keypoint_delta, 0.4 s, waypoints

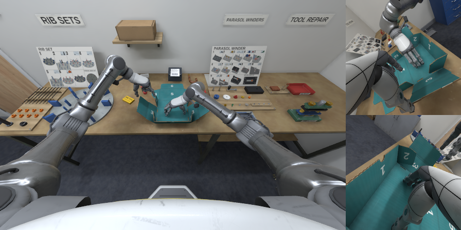R 18 612 493, -3 100 1, -100 -3 -1, 104, tips 9 -11 132, 25 113 135, 6 113 135, -11 113 132. L -169 485 541, 2 100 5, -100 2 -7, 61, tips 10 2 134, 17 -104 136, 6 -47 80, -10 -43 71. Base. Head 0 52. Camera 623, 0 78 62, 100 0 0

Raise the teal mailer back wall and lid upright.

R500514500490499496512502497t501505501i500500500m500500501r500500500 L513512518506499508490501505t501495500i500507500m500500499r499500500 B500500500
